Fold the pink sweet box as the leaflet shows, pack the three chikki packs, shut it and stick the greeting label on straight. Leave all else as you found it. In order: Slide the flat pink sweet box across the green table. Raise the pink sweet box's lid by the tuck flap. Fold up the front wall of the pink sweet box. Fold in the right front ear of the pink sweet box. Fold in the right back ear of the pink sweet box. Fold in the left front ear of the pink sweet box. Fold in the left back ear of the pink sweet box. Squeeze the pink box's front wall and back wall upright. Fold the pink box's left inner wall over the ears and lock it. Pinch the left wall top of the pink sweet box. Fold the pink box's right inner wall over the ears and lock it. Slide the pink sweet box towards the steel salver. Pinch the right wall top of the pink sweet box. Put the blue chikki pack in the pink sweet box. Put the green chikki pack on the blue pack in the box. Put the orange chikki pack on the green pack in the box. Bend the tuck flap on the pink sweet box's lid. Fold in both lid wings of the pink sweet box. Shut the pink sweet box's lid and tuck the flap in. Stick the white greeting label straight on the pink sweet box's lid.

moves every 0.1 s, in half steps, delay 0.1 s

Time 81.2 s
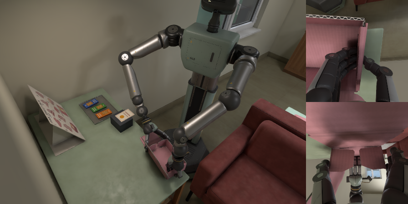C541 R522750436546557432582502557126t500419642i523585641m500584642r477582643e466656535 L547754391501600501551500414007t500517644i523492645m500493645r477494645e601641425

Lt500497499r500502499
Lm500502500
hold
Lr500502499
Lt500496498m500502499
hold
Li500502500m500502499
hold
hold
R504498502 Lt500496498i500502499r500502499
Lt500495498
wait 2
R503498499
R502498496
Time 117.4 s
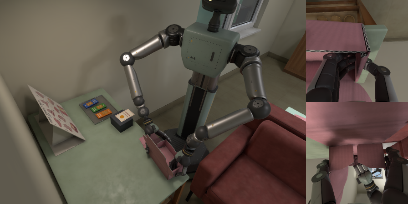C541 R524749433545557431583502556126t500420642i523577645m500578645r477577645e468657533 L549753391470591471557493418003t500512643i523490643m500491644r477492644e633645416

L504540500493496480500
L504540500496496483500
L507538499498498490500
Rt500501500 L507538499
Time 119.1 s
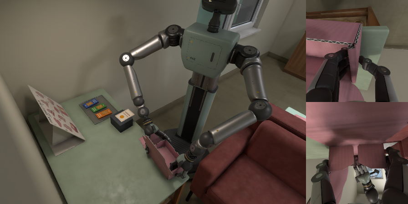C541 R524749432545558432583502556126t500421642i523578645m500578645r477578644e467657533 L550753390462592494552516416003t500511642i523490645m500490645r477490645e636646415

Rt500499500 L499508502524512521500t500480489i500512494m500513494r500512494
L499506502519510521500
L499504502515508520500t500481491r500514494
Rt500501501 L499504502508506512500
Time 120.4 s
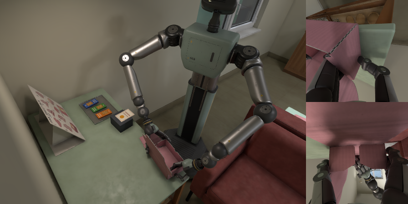C541 R524749433545557432583502556126t500421643i523578645m500579644r477578644e467657534 L550753390438578510534538414003t500509642i523488645m500488646r477488646e646652417

Rm500498500 L503504503489502519500
L503508503491502516500
R498502499m500498501 L501512503494502513500t500485493m500516492r500517491
L501516503495502511500
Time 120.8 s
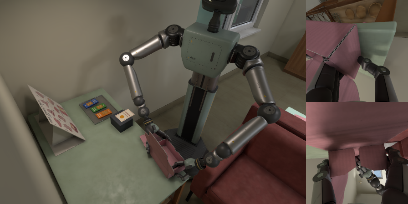C541 R525749433545557432583502556126t500421643i523578645m500578643r477579644e467657533 L550752390431572506530536412003t500509642i523488645m500488646r477488646e652654418

L501520503
Rm500497502 Lt500480489i500512496m500512494r500512494
Rt500500499
Rr500498501
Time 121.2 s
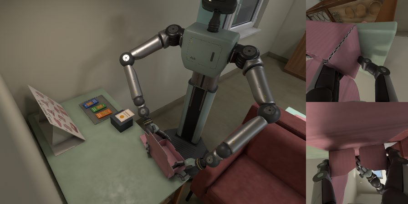C541 R524749433545557432583502556126t500422643i523578645m500579644r477579644e467657533 L550752390430571505530536411003t500509641i523487644m500488646r477488646e652654419

Rt500499499m500496502
Rr500498502 Lt500481490m500496500r500494500
Rm500496502r500498502 Lm500493500r500492500
Rt500499500 Li500513497m500492500r500493499
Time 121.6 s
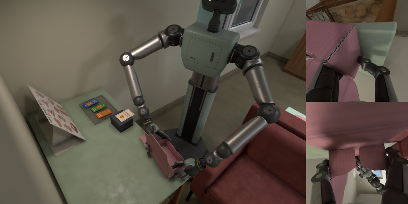C541 R525749433545558432583501556126t500421643i523578645m500579644r477580644e467657533 L550752390430572505530536412004t500508641i523486644m500486646r477485647e652654419

Rm500495502r500496501 Li500510498m500493499r500494499
Lm500500499r500499500
Rm500494503r500495502 Lm500504500r500502500
Rt500501501 L501516507
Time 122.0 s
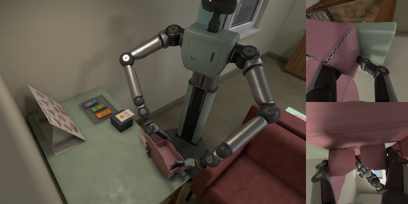C541 R525749433545558432583501556126t500420642i523578645m500579644r477579644e467657533 L550753390430572505531536412009t500507641i523485644m500480645r477479646e652655419

Rm500494503r500496502
Rm500493503
Rr500495502
Rt500503502m500493503
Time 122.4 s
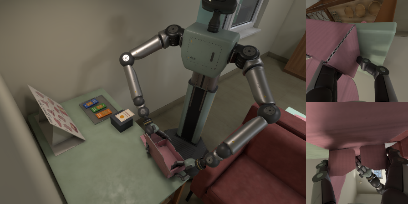C541 R525749433545558432583501556126t500419642i523578645m500579644r477579644e467657533 L550753390430572504531536412006t500507641i523485644m500483646r477482646e652655419

Rm500493503
Rm500493503
Rt500504502
Rm500492503
Rr500495501 L499514506
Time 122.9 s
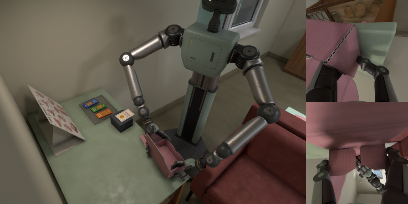C541 R524749433545558432583501556126t500419642i523578645m500579644r477578644e467657533 L550753390430572504531536412006t500507641i523485644m500483646r477482646e652655419

R501500498t500504501 L498510504
R499498497 L496508500
R493498495 L490508498
R489498491r500497502 L487508494
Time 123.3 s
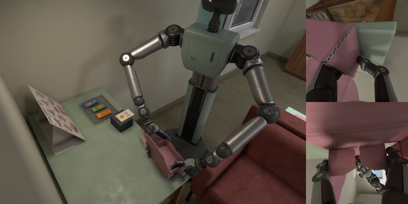C541 R525749433545558432583501556126t500421643i523578645m500578644r477577644e467657533 L550753390430572505531536412005t500506641i523485645m500483646r477482646e652655419

R485500489 L484508491
R485500489r500497502 L482508490
R487500490 L483510493
R492500494t500502501 L488510497
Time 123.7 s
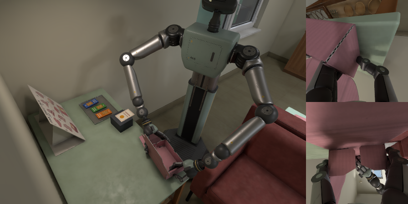C541 R522749431545558432583501556126t500421643i523578645m500578644r477577645e467657533 L547753388430571504531535412005t500506640i523484645m500483646r477482646e649655419

Rr500497501
hold
Rt500501501
Rm500494503r500498501
hold
R500500500t500502502 L499512502500504504500
L499514502502504501500
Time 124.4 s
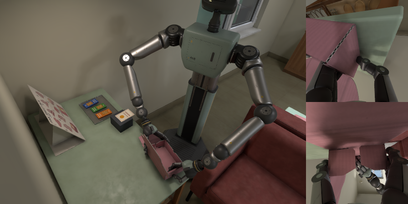C541 R522749431545558432583501556126t500420642i523578645m500578644r477578644e467657533 L546753387430571505531536412005t500506640i523484645m500483646r477482646e648655419

R502500501t500503502 L499516502502506501500
L498516504499506502500m500503500r500503501
R503500499t500504502r500498501 L500518504m500505499r500504501
Rt500504502 L501520503m500507499r500506501
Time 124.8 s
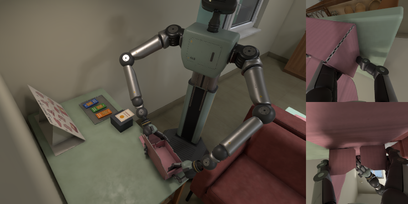C541 R522750432545557432583500555126t500419643i523578645m500578645r477578644e467657533 L546753387432573507531537412005t500505640i523484645m500483646r477481646e646655418

Rt500504502 L501522503i500510498m500508498r500506500
Rr500499501 L503522503r500507498
Rt500505502 L503522503m500509497r500506497
hold
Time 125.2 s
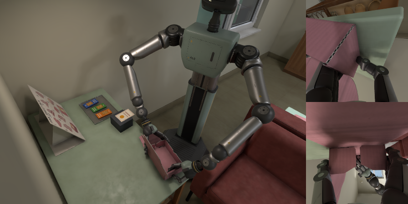C541 R522749432545557432583500555126t500420643i523578645m500577645r477578645e467657533 L546754387433573507531537412004t500505640i523484645m500484647r477483648e645655418

Rm500495502
Rt500503501
R503500499 L503520503497504507500
L503520503495504511500
R503500499t500502501 L505520504493502512500
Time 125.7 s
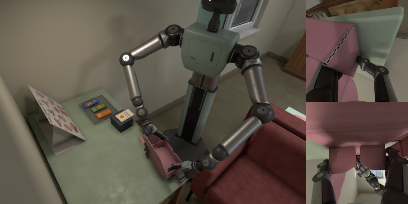C541 R522749432546557432583500556126t500422643i523578645m500577645r477578645e467657533 L546754387432573507531537412003t500506640i523484644m500484647r477483647e645655418

R504502500t500501500 L505520504493502512500
Rm500496501 L505520504492504514500
L505520504492504514500
Rt500501501m500497501r500499500 L505522504493504512500
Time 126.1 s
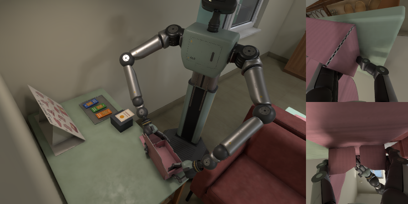C541 R522749432545557432583501556126t500422643i523578645m500576645r477578645e467657533 L546753387430571505530536412003t500506640i523484644m500485647r477483647e647656419

Rm500498501
Rt500501501
R501500498m500498501
Rm500498501 Lt500485491i500509498m500500499r500500499
L504516502498502506500t500493497i500504500
Rm500498501 L504506502501500498500t500501500i500501500m500501500r500501500
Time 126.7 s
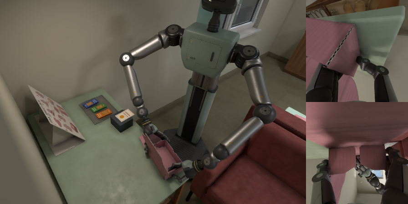C541 R522749432545557431583502556126t500420643i523578645m500577645r477577645e467657533 L546753387430571505530535411004t500506640i523484644m500484647r477483647e648656419

Rm500499501 L503500503499502491500i500499500m500501500r500501500
L500496504496502485500t500501500m500501500r500501500
L498494506493500475500t500501500i500499500m500499500r500499500
Rr500500499 L495492507495500465500t500502500i500498500m500498500r500498500
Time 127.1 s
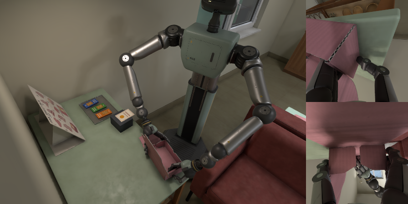C541 R522750431545558432583501556126t500421643i523578645m500578645r477578645e467657533 L546753387437578505534533412007t500507641i523483645m500483647r477482647e645653418

L493492506497498457500t500504500i500496500m500496500r500495500
L493494506498496454500t500504500r500496500
Rt500501500r500501500 L493494506497496455500i500499500
L494494504498496454500t500502500i500501500
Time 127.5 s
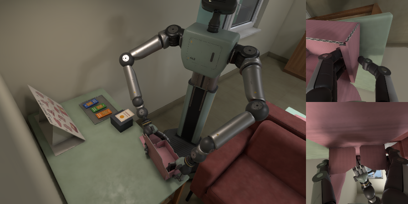C541 R522750431545557432583501556126t500421643i523578645m500578645r477577644e467657533 L546753388462592502543520412014t500511641i523480645m500480647r477478647e631646416

L497494503498496454500i500502500
L495494507498496454500i500503500
Rm500498500 L493490506497496466500i500503500e377498565
Rt500499500 Lt500499500e439498535
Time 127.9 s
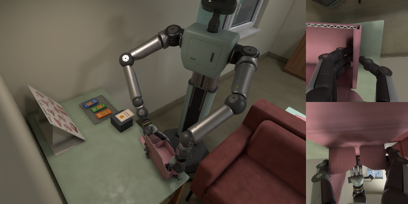C541 R522750431545558432583501556126t500421643i523578645m500578645r477578644e467657533 L546754388494600502549504413017t500513641i523481645m500479647r477477648e604644424

Lt500497499
Li500501500
Lt500496499
Rt500502501
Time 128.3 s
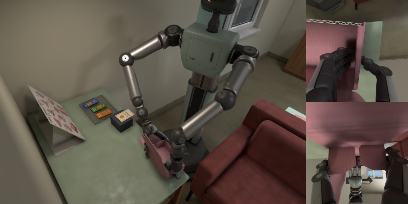C541 R522750432545557432583502556126t500419642i523578645m500577644r477578644e467657533 L545753389500600501550500414017t500514642i523483645m500479647r477477648e597643427

L501496503t500496499
Rm500501500 L503474503t500506501i500496501m500498500r500498499
Rt500502501 L503446503t500510502i500494501r500499499
L504432502t500513503
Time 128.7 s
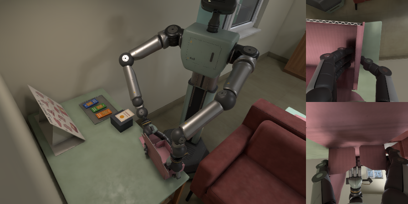C541 R522750432545557432583501556126t500420642i523578645m500577644r477578644e467657533 L545751389501600501550500413017t500514642i523483645m500478647r477477647e598642426

Rt500502501 L506430501i500496501
L518450488493500501500t500505502
L533474473486500503500
Rt500500501 L532492477488500502500
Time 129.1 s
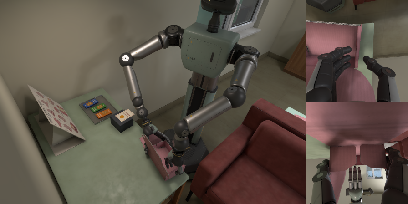C541 R522750432545557432583501556126t500421643i523578645m500578644r477578644e467657533 L546737387500600498550499414030t500525645i523477646m500477647r477476647e605633421

Rt500499500
hold
hold
Rt500500499
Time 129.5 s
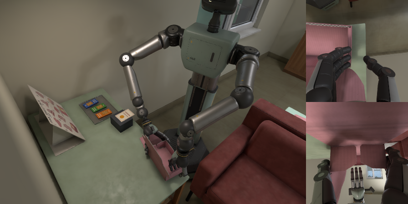C541 R522750431545558432583502556126t500420643i523578645m500578644r477578644e467657533 L549737384499600493550495414031t500525645i523477646m500477647r477476647e610631419

hold
L504502502
L504510500
L504516500
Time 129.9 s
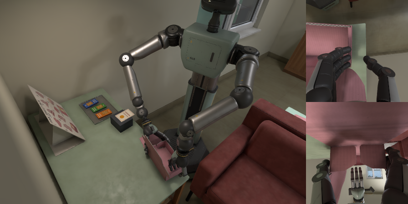C541 R522750431545558432583502556126t500421642i523578645m500578644r477578644e467657533 L549737384499600493550495414031t500525645i523477646m500477647r477476647e610631419

L503518499
L502518501
L503518503m500499500
L504522502i500498501
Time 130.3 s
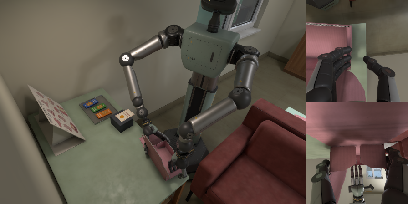C541 R522750432545557432583502556126t500420642i523578645m500578644r477578644e467657533 L549740384499600493550495414030t500525645i523478646m500478646r477477646e608634420

L504522500i500497502m500497501
Li500496503m500496502
Li500495503m500495502r500497502
Li500494504m500494503
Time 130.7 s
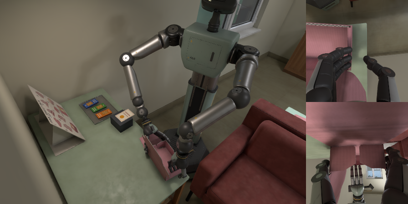C541 R522750432545557432583502556126t500420642i523578645m500578644r477578644e468657533 L549740384499600494550496414028t500525645i523480645m500480645r477478645e608634420

L504522500
L504524502i500493504m500493503r500497502
L504528502r500496502
L504532502i500492504m500492503
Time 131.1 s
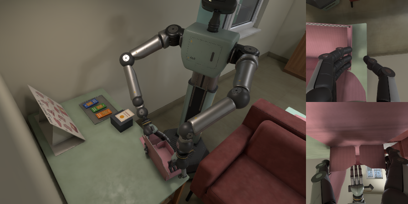C541 R522750432545557432583502556126t500420642i523578645m500578644r477578644e468657533 L549740384499600495550496414028t500525645i523479645m500479646r477478646e607634420

L504534502i500491504
Lm500491503r500495502
Li500490504m500490503
Li500489504
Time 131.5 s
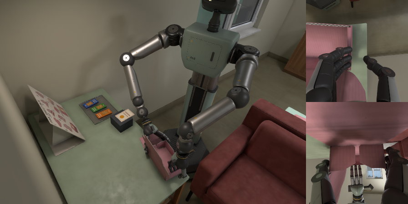C541 R522749432545557432583502556126t500420642i523578645m500578644r477578644e468657533 L549740384499600495550496414028t500525645i523479645m500479646r477478646e607635420

L504534502496500500500m500489503
Li500488505m500489503r500494503
Lm500489503
R495500507 Li500488505m500488503r500494502
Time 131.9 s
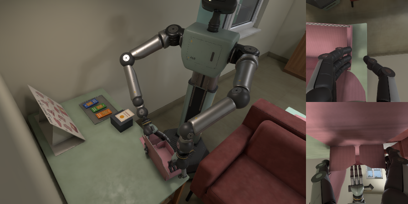C541 R522750432545557432583502556126t500420642i523578645m500578644r477578644e468657533 L549740384498600495550497414029t500525645i523478646m500478646r477477646e607635420

R483498530 L503530503i500488505
R474492550 L503524503i500487505
R473482558e474472550 L503520503m500488503
R478468560e473464552 L502518505
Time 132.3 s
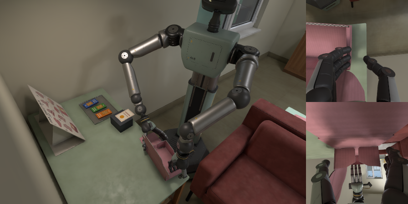C541 R518748439545558432583502556126t500420642i523578645m500578644r477578644e465656538 L550740384499600495550496414031t500525645i523477647m500476647r477475647e608634420

R484452558
R490452548 L501518507r500497501
R497472527 Lm500491501
Li500488503r500499500
